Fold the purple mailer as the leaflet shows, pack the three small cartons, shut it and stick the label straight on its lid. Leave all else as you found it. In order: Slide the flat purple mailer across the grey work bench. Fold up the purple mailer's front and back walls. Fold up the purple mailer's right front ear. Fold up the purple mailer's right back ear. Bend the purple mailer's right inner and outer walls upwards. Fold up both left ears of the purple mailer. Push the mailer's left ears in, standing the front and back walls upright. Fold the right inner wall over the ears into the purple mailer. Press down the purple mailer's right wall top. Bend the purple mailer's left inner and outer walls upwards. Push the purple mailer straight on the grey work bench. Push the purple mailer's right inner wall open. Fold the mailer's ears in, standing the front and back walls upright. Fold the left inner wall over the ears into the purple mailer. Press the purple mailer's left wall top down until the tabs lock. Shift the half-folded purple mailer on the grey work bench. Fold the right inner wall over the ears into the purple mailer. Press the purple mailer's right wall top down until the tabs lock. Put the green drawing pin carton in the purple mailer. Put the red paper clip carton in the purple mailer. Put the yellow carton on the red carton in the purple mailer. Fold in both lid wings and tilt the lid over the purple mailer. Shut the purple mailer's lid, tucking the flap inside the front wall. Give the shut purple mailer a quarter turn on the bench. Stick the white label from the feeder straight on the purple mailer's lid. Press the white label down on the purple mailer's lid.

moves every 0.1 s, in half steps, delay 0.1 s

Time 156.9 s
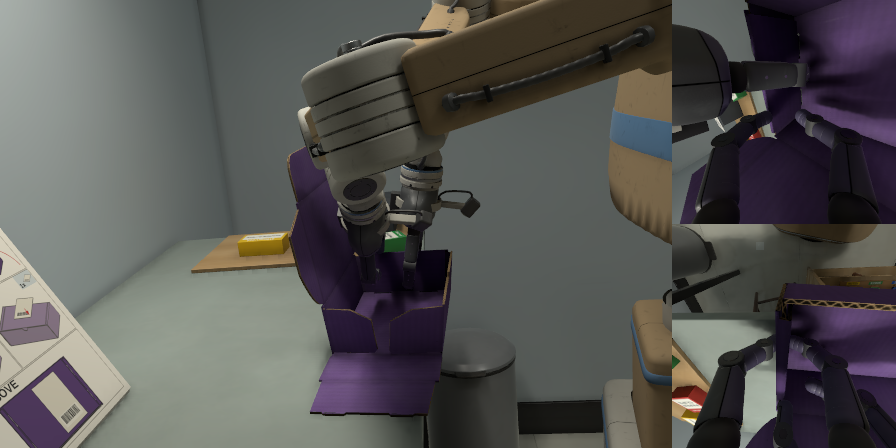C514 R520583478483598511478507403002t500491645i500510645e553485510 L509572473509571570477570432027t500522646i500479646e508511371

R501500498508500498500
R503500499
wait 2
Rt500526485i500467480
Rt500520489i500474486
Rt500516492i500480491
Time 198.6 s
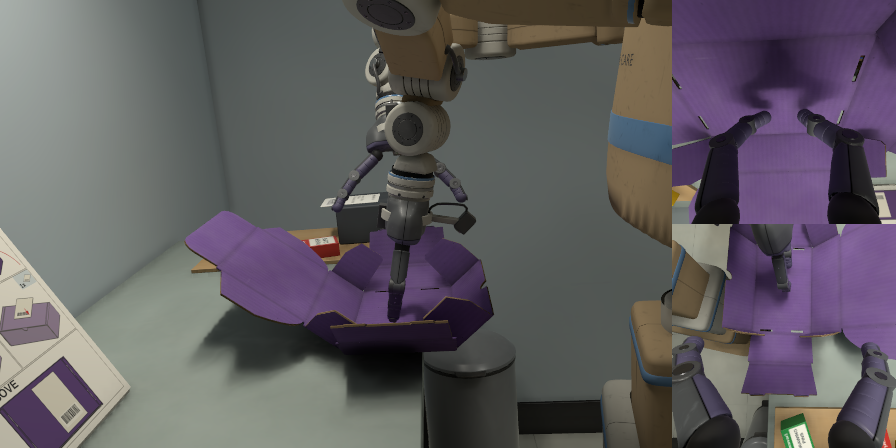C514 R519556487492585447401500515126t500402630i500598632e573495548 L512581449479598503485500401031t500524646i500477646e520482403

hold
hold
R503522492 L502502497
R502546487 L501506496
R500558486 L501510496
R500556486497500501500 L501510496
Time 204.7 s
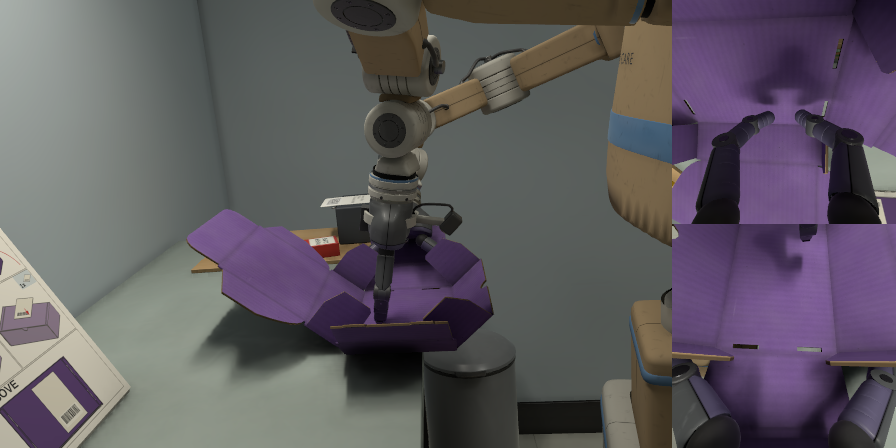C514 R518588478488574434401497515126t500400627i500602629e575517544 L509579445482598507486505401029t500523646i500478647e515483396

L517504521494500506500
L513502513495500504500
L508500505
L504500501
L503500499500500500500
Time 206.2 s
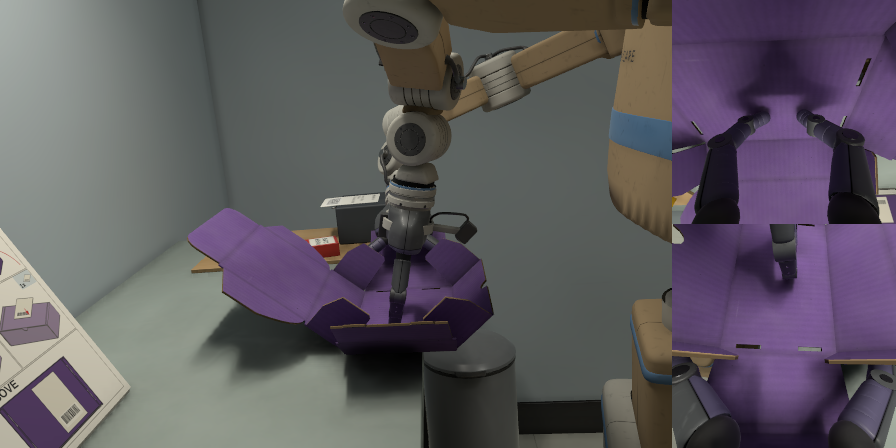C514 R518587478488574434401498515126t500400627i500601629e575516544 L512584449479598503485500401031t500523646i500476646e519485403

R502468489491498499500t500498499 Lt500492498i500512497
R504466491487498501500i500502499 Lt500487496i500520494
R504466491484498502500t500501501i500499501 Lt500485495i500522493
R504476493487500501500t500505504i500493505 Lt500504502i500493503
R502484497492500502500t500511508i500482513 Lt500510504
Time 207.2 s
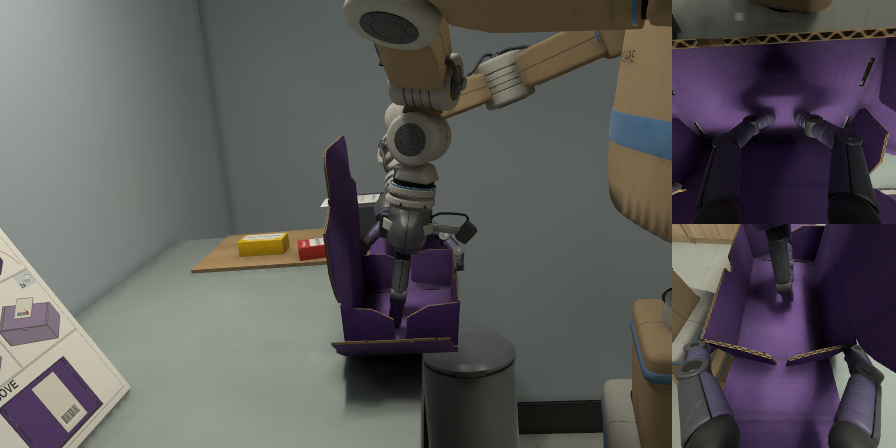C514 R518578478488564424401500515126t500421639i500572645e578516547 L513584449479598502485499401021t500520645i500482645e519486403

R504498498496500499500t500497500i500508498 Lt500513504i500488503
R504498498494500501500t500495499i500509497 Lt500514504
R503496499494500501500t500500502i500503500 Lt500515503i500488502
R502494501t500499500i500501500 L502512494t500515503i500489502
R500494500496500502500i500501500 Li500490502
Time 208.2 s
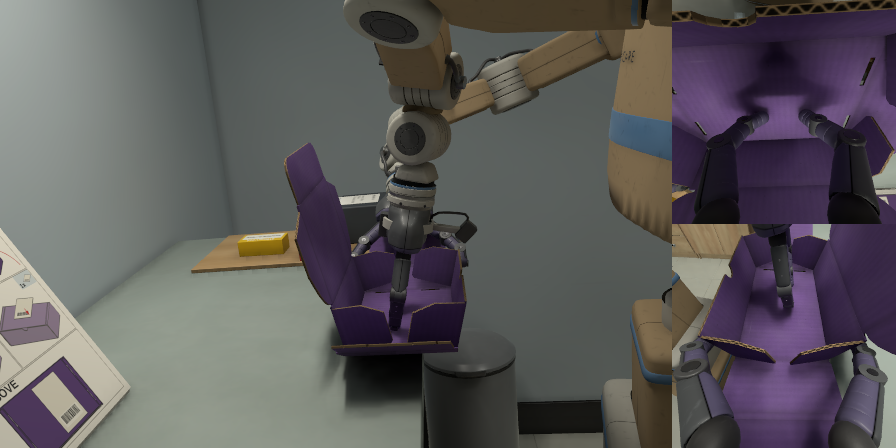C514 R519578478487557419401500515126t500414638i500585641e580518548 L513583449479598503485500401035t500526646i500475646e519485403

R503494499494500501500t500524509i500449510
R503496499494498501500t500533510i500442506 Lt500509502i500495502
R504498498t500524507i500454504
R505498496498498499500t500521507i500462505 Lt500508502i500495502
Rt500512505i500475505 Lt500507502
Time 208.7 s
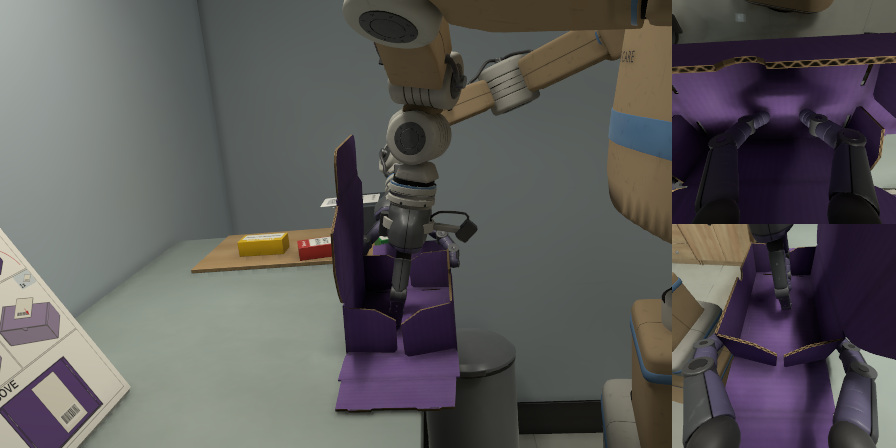C514 R518577479487553416401500515126t500424643i500568648e580519548 L513583449479598503485500401034t500526647i500476647e519485403

Rt500505503i500486504 Li500496502
R506500494t500501501i500492503 Lt500506502
Rt500498499i500497501 Lt500505502
R504500493t500497499i500498501 L500516493t500504501
R503500492i500498501 L500518493i500497502
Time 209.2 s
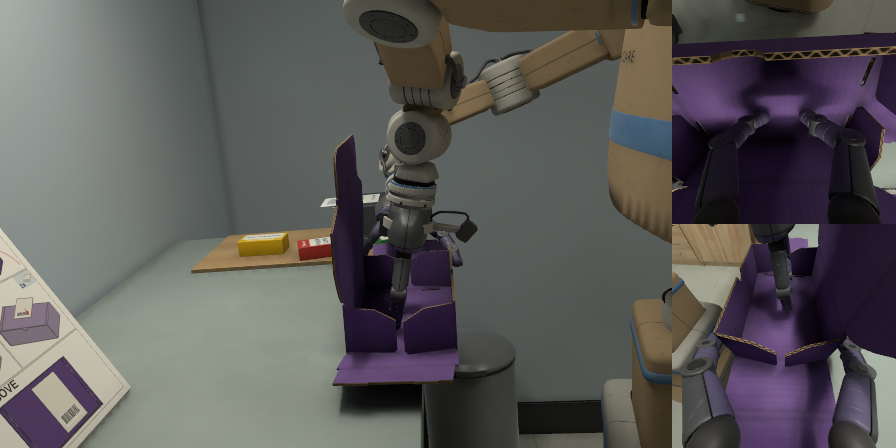C514 R519577479488553416401500515126t500421643i500571647e580519548 L513583449479598503485500401034t500526647i500475647e519485403

R502500489t500502501i500498501 Lt500504501
R500498488i500498501 Lt500503501
R502498487t500502501i500499500 Lt500502501i500498501
R500498486t500499500i500501499
R500498486t500497498i500506496 Lt500501501
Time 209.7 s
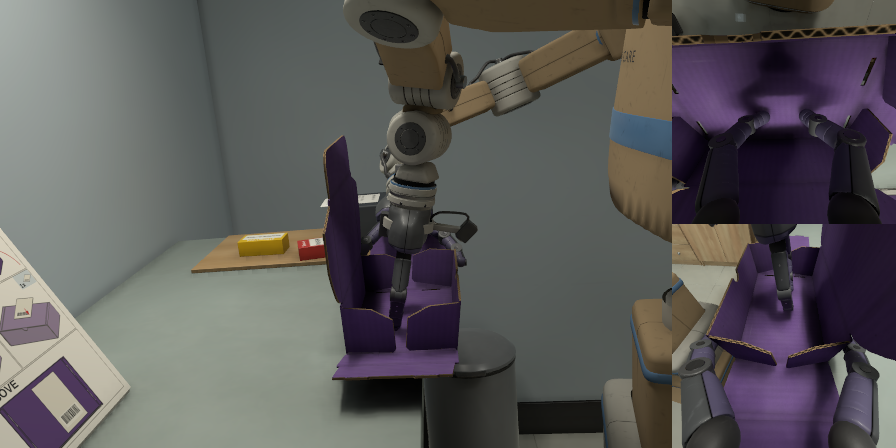C514 R519577478488553416401500515126t500416641i500577645e580519548 L513583449479598503485500401034t500526646i500475647e519485403

R499498487t500500499i500506496 Lt500501501
Rt500502501i500504497 Lt500501501i500499502
Rt500505503i500502499 Lt500500501i500500502
Rt500506504i500499501
Rt500512506i500487506 Li500501502
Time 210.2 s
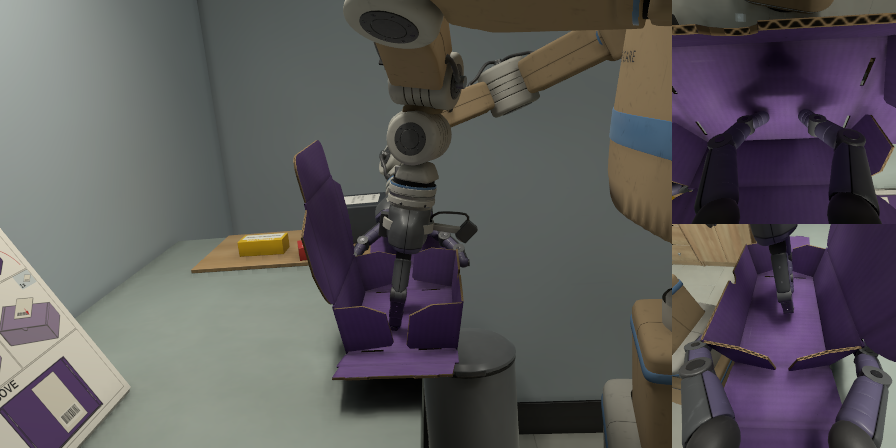C514 R519577477488553416401500514126t500414639i500586640e579519547 L513583449479598503485500401034t500525646i500475647e519485403

Rt500518508i500472510 Li500501501
R500498493t500523509i500461511 Lt500499500i500502501
Rt500518506i500469508
Rt500519507i500477507 Lt500498500i500502501
Rt500512505i500486505
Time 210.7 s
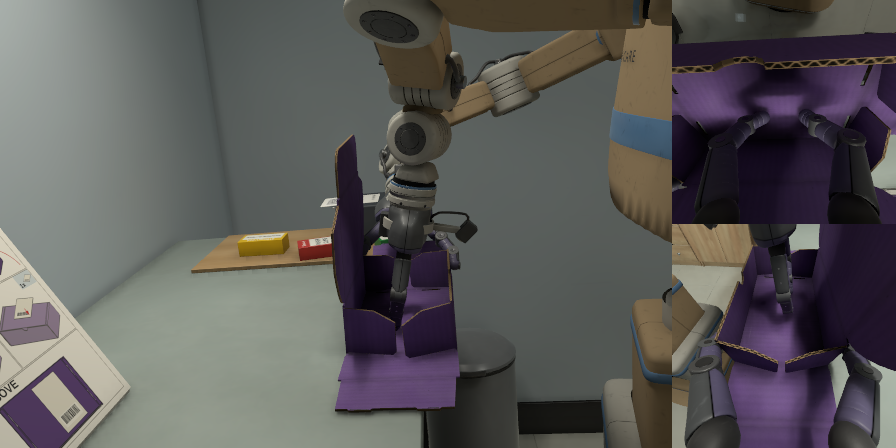C514 R519577477488553416401500515126t500426645i500570646e579519547 L513583449479598503485500401034t500526646i500475647e519485403

Rt500507503i500493503 L500514493t500497500i500503501
R500502493t500505502i500495502 L499508490500500500500
Rt500504502i500497502 L500498486
R502502494t500503501i500498501 L502488487t500497500i500504501
R502502497502502501500i500499501 L502474489t500499500i500505500
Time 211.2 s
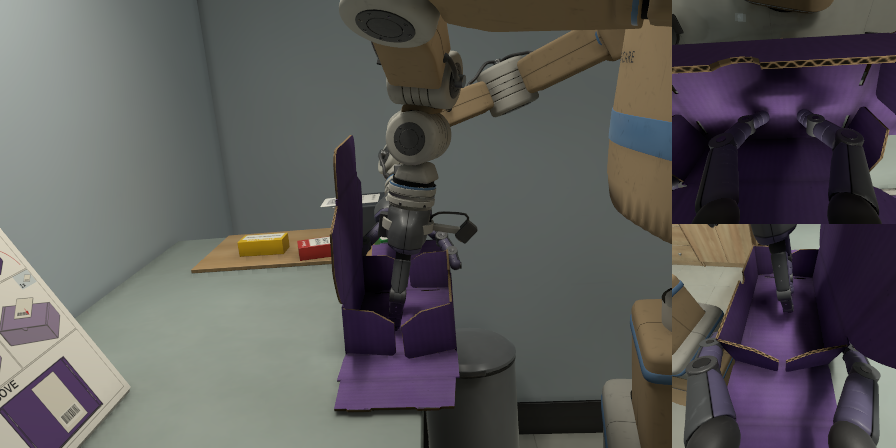C514 R518577477488553416401500514126t500424645i500574646e579519547 L512583448479598503485500401031t500523646i500476648e518485402

Rt500503501i500498501 L502464497t500501500i500501499
Ri500498501 L501466498i500499499
R503502499t500502501i500498501 L501478498
L502490497
hold
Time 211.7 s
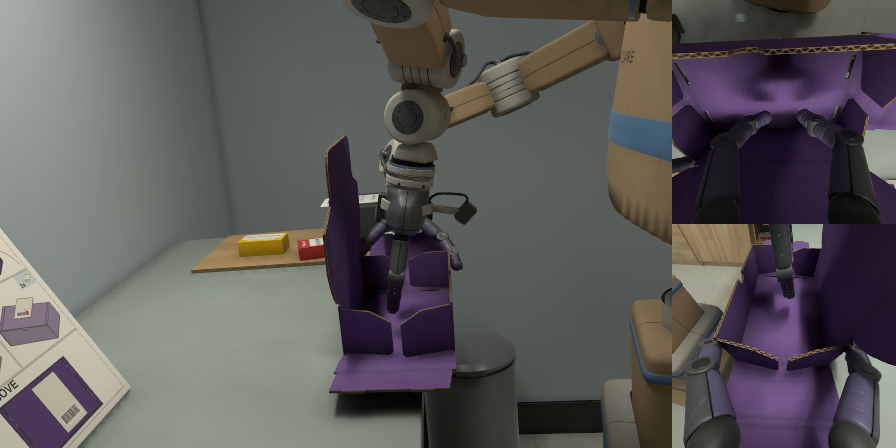C514 R519577477488553416401500515126t500423644i500577645e580519548 L512577447479598503485500401030t500524646i500478647e518481400

Ri500497501
hold
Ri500497501
hold
L501492498
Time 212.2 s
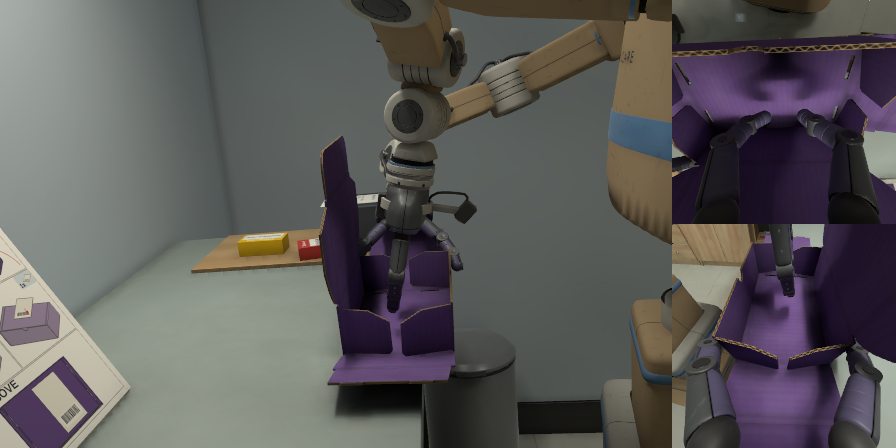C514 R519577477487553416401500515126t500422644i500578644e580520548 L512577447479598503485500401030t500524646i500477647e518480400

L499456494
L498418489503500499500t500504500i500496500
L497410460512502493500t500510500i500490500
Ri500497502 L497424428524502489500e460454367
L495444401533502486500
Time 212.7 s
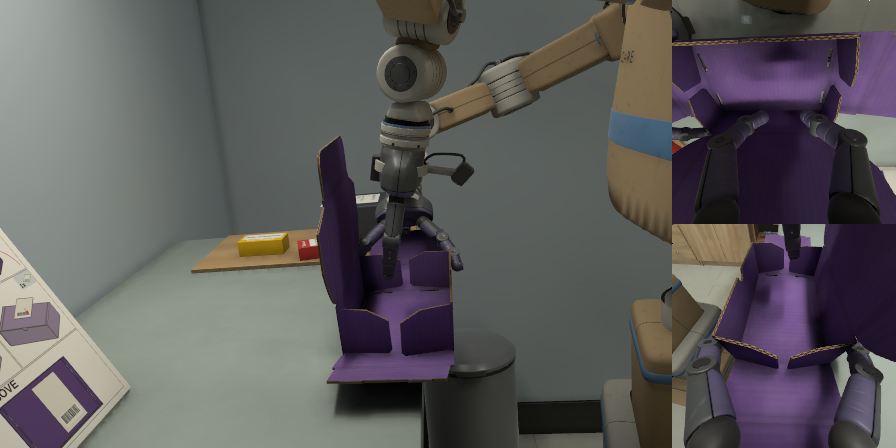C514 R519577477487553416401500515126t500422644i500579644e580520548 L512562443482598509484506401041t500530646i500472647e516472393

L498460389537502484500
L502474384539502480500
L503486385539504480500
L508500386538504482500
L510512385537506484500
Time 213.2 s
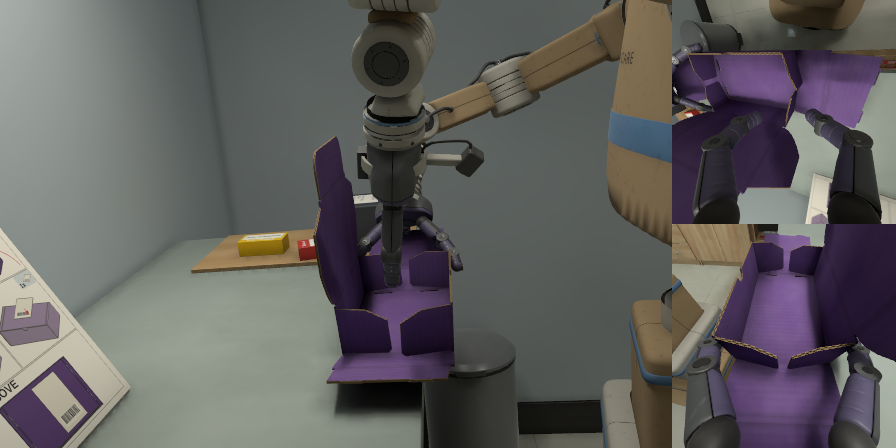C514 R519577477487553416401500515126t500422644i500581644e580520548 L512554413497590544486544411050t500534646i500467647e516479329

L514526387535506482500
L514538397533506483500
L516562417525506488500
L516582443517504492500
L515586474508502495500
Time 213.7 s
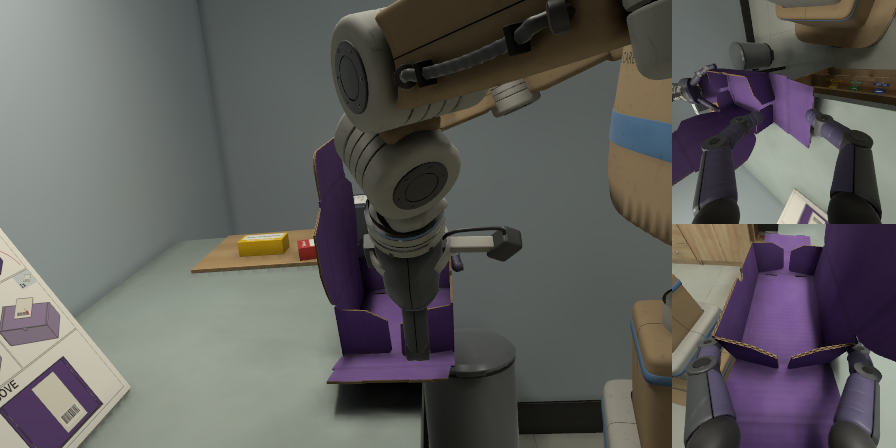C514 R519577476487554417401500515126t500422644i500581644e580520548 L515565391509576565488565425050t500534646i500467647e537494302

L514580497e482516512
L512558522
L508532539t500495500i500505500
L505500539t500492498i500512497
L503474533t500496500i500504500
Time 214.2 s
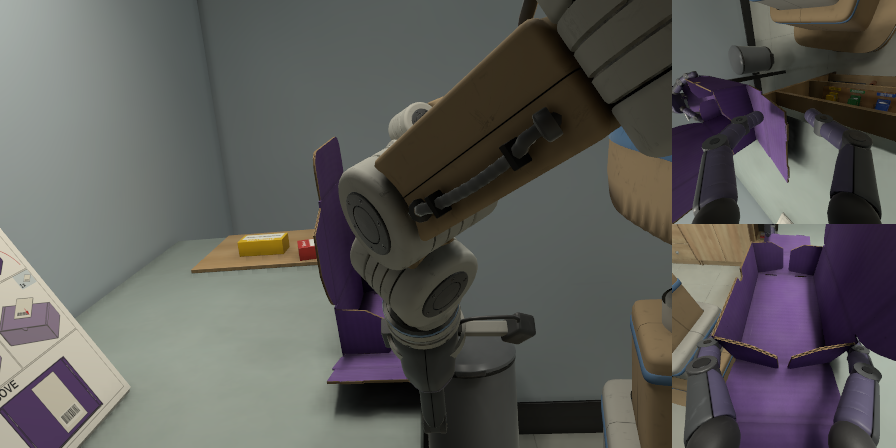C514 R518577476487554416401500515126t500422644i500580644e580520548 L518580394511574566489567427046t500532646i500469647e534498305

L501458527t500490497i500514496
L502454523t500501501i500497501
L502454523
L504456524
L502460525
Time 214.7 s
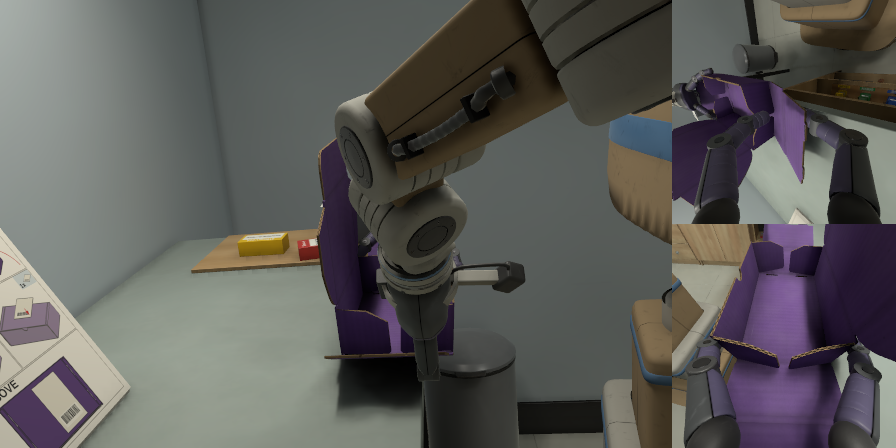C514 R519577476487554416401500515126t500422644i500581644e580520548 L518570401510574566489567427037t500528646i500474646e531496307

L503468521t500501500
L503478517
L504484512
L502488508
Lt500499499
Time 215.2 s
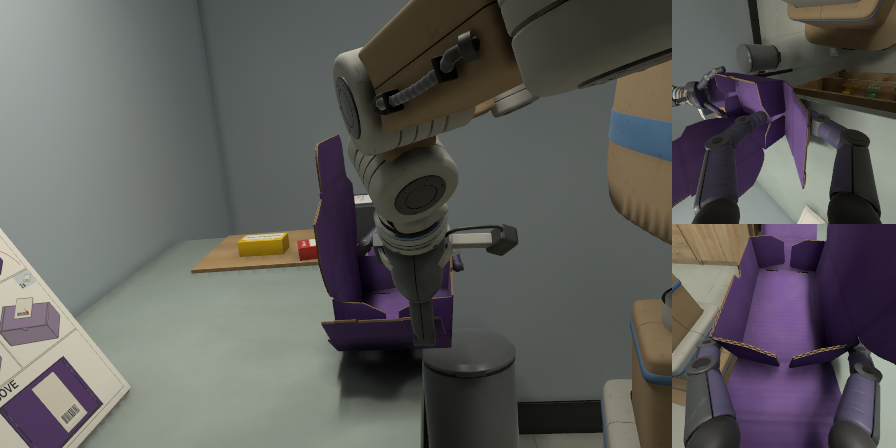C514 R518577477487554416401500515126t500421644i500582643e580520548 L518564405510574566489567426041t500530646i500472646e529494309

hold
L503496502t500498499
hold
hold
Lt500499500
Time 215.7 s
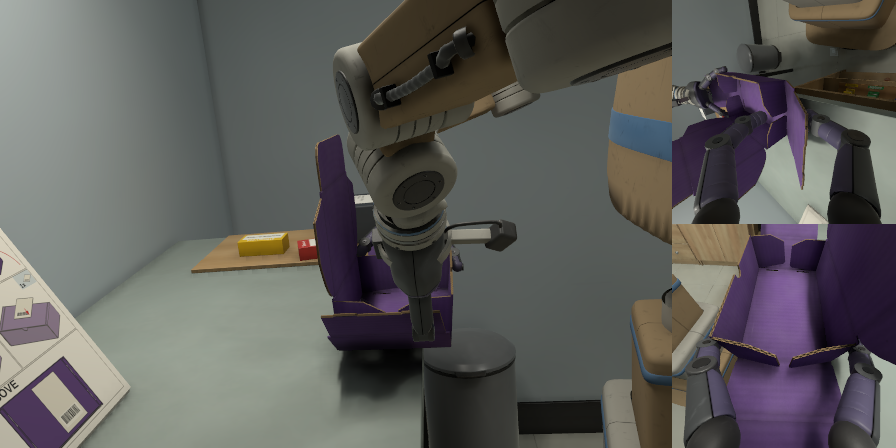C514 R519577477487553416401500515126t500421644i500582643e580520548 L518564405511574566489567427040t500529645i500472646e529494309

hold
Lt500499501
L503498502
hold
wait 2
L500484522e481484518
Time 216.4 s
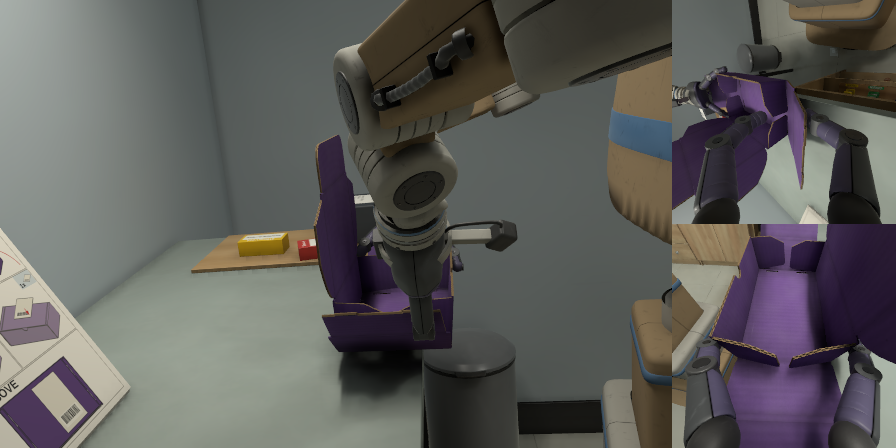C514 R519577476487554416401500515126t500422644i500582643e580520548 L518564406511574566489567427040t500528646i500472646e529494309

L498470544e465476535
L500466555e462478544
L505472558
L506478561t500500499
L507484559
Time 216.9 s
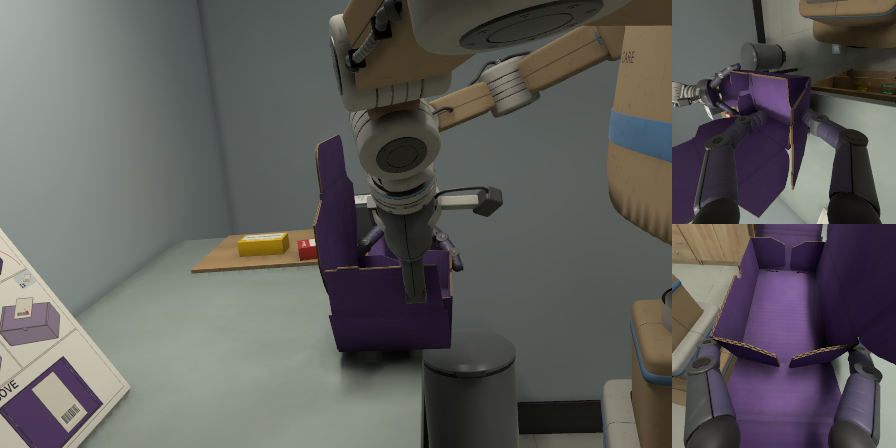C514 R518577477487554417401500515126t500422644i500582643e580520548 L518558417511574566489567426040t500528646i500472646e522489317

L508488553
L508494543
L505496532t500499500
L505496522
L504496512
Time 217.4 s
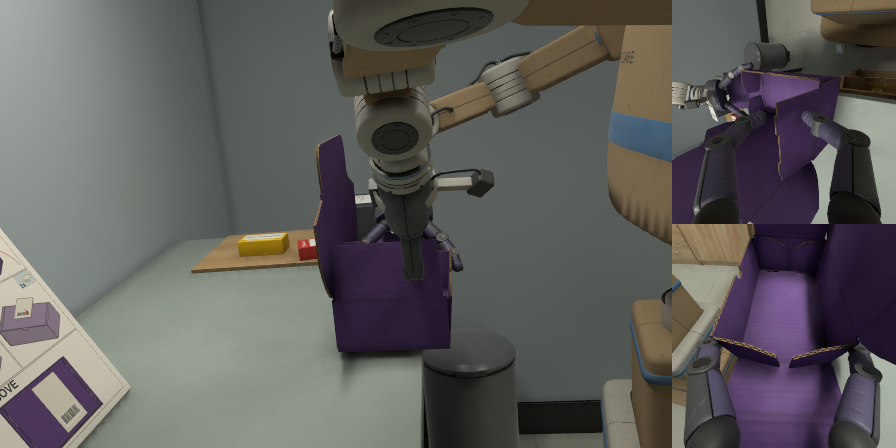C514 R518577477487553417401500515126t500422644i500582643e580520548 L519556429511575566489567426041t500529646i500472646e514488329

L503498507t500498500
hold
Lt500497500
hold
Lt500496500
L502498497
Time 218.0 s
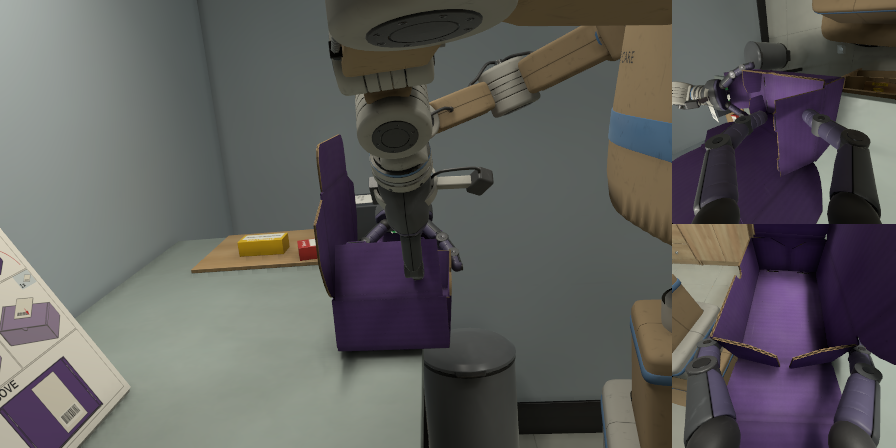C514 R518577477487554417401500515126t500422644i500582643e580520548 L519556430510575566489567426041t500530646i500472646e514488330

L500498471
L497500446t500496499
L497504428
L496508426t500499499
L494512429
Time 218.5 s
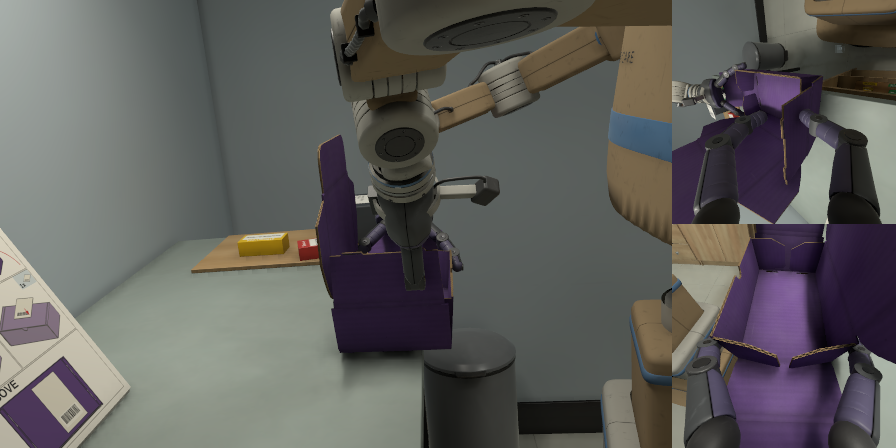C514 R519577477487553416401500515126t500422644i500582643e580520548 L518557419510574566489567427038t500526646i500472646e519489321

L492516432t500501500
L490516431t500502500
L490512431499500502500t500502501
L488500430496496507500
L486488434491490513500
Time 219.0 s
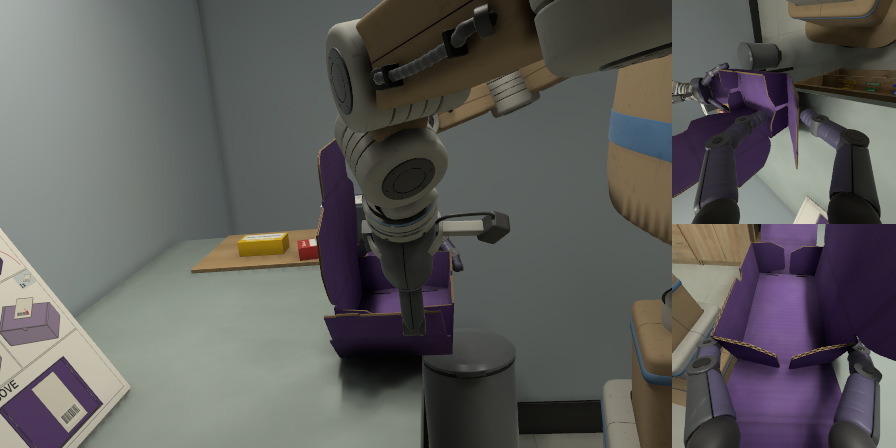C514 R519577476487554416401500515126t500422644i500581643e580520548 L515561401510574566488567427040t500528646i500472646e531493307

L478480438487486520500
L472484444483484522500
L465516451482490517500
L466552461485496509500
L477570480489498502500
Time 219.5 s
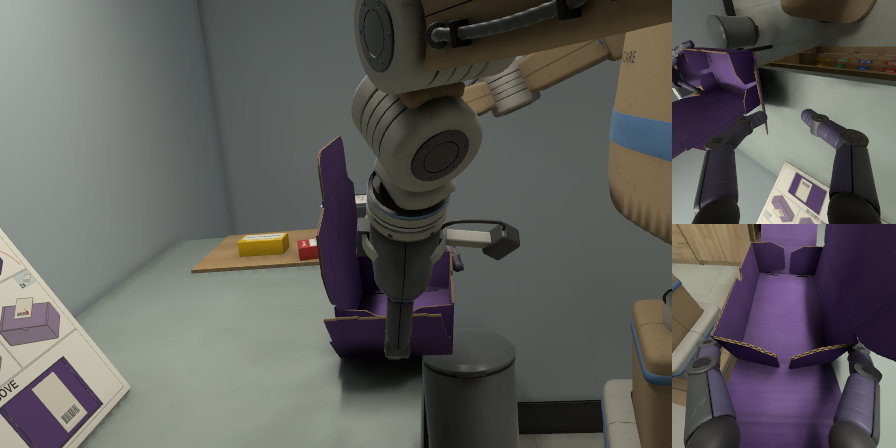C514 R519577476487554417401500515126t500422644i500581643e580520548 L508562385492582557487556418040t500528646i500472646e542493299

L493564500e473506516
L499546509e476502515
L502532508
L502518504
L503508502
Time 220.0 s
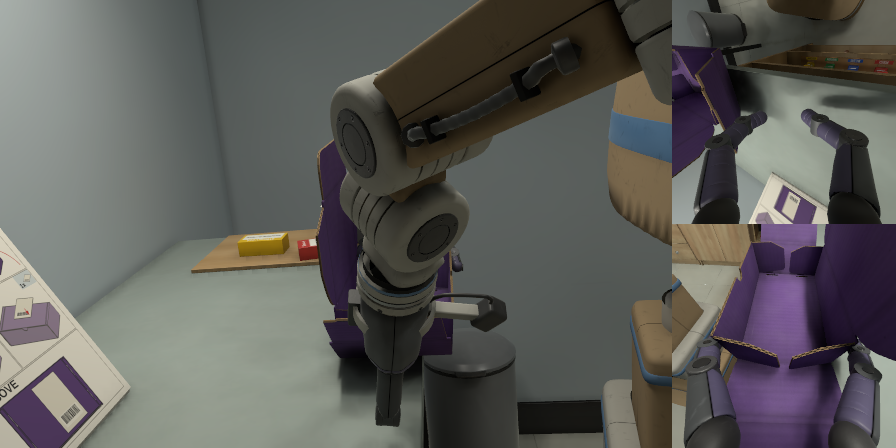C514 R518577476487554417401500515126t500422644i500581643e580520548 L505576385491584554487553416040t500528646i500472646e537495303

hold
hold
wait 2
R503498499498500499500t500503501i500496502 L502496508
R501498498499500497500t500501501i500499501 L503494514
R500496500499500494500t500499499i500501499 L503494517
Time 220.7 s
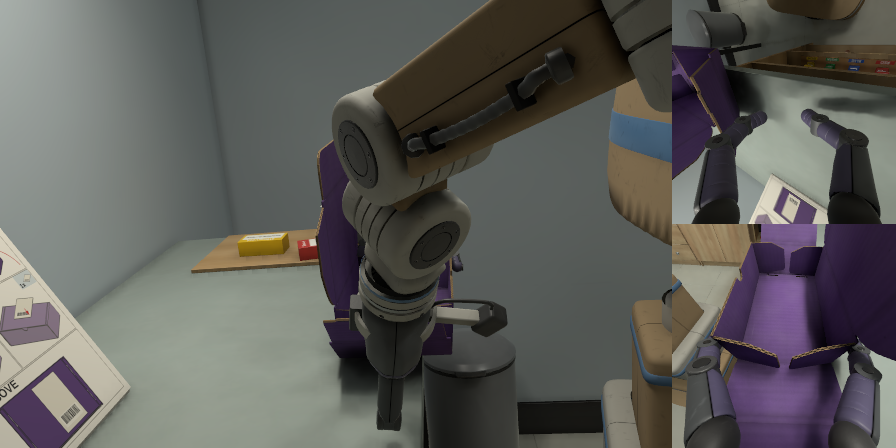C514 R518577476487553416401500515126t500422644i500581643e580520548 L505577386491584554487553416040t500528646i500472646e536495303

Rt500497498i500502498 L503494517
R501498498499500497500 L503496517
R503498499499502497500 L503496517
Ri500498501
Rt500507504i500489505 L504496505
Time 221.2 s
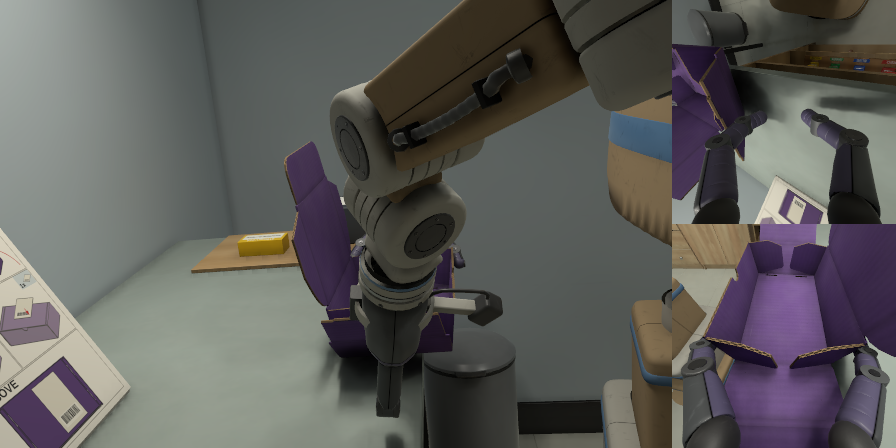C514 R518577476489553416401504516126t500417641i500586640e579520547 L505576390491584554487553416040t500528646i500472646e533495305

Rt500513506i500481508
Rt500521508i500469511
Rt500529508i500458510
hold
Rt500519505i500474506
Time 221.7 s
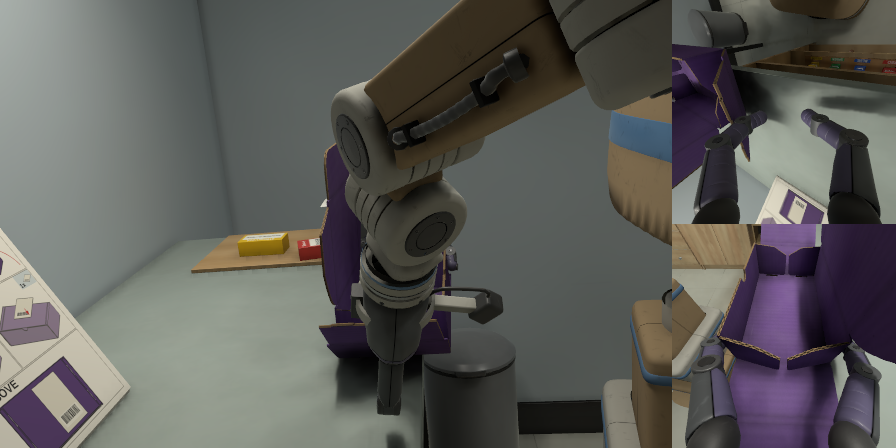C514 R518577476488553416401503516126t500428646i500572646e579520547 L506576390491584554487553416040t500528646i500472646e533495306

Rt500511504i500485505
Rt500507503i500490504
Rt500505502i500494503
Rt500503501i500496502
Rt500502501i500497502
Ri500498501 L501488510502502501500
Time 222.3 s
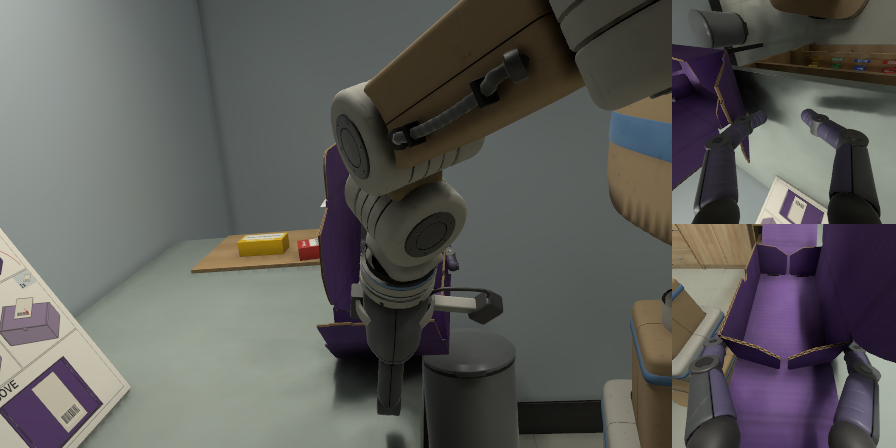C514 R518577476488553416401503516126t500427647i500575645e579520547 L506576390491584554487553416040t500528646i500472646e533495306

Rt500502501i500498501 L500464540504504501500
Rt500502501 L502446570507506500500
Ri500497501 L506446583508504498500
Ri500497501 L512458580508502498500
R503498499t500503501 L516470577510500499500e461490546
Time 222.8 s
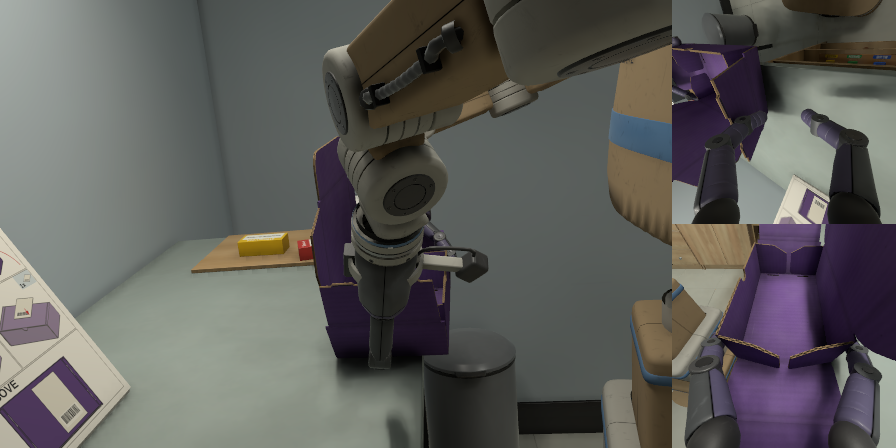C514 R518577476488553416401503516126t500424646i500579644e579520547 L506567404493581558485557419040t500528646i500472646e524492314

Rt500507502i500490504 L515482572513500499500e465496542
Rt500520505i500471508 L513490568519502496500e474510536
Rt500534507i500449508 L509500563523502494500
Rt500541505i500438504 L507512555524502492500
Rt500534505i500448505 L508520543522502493500t500498500i500499501
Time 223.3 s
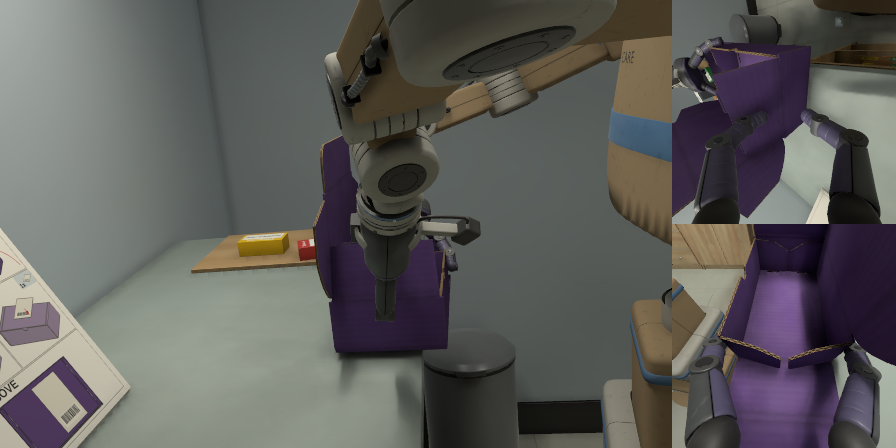C514 R518577476488553416401503516126t500429647i500574646e579520547 L509564420496573568486567427037t500528646i500475646e519493321

Rt500528504i500457507 L506526520t500492498i500507499
Rt500520503i500469507 L503528502502502501500t500484495i500516495
Rt500513502i500480506 L502524494496500502500t500480493i500525491
R502496497499500497500t500509502i500485505 L502520494t500489496i500519494
Rt500506502i500489505 L502516494496500499500t500495499i500509498
